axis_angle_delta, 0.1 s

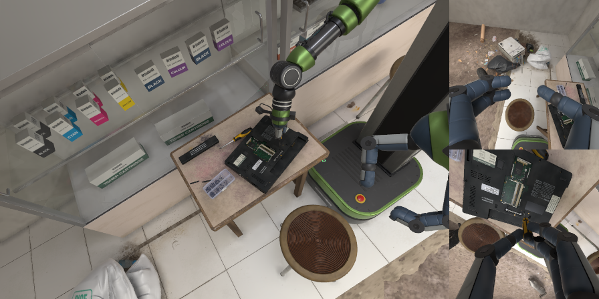R 434 -171 817, -5 -5 -100, -74 -67 7, 0, tips 0 -8 145, 12 13 146, -12 5 146. L 557 202 1235, 76 0 -64, 1 -100 1, 38, tips 0 28 129, 12 -27 130, -12 -27 130. Camera 734 207 1608, -10 -48 -87, -84 51 -18

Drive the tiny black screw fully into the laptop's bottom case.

right position: 0.0 0.2 0.1; rotation: 0.01 0.00 1.00 34.6; gripper: 0.0; thumb: 0.0 1.2 -0.5; index: 0.0 -1.5 -0.5; middle: 0.0 -0.5 -0.3
left position: 0.0 0.0 0.0; gripper: 3.7; thumb: 0.0 0.0 0.0; index: 0.0 0.0 0.0; middle: 0.0 0.0 0.0
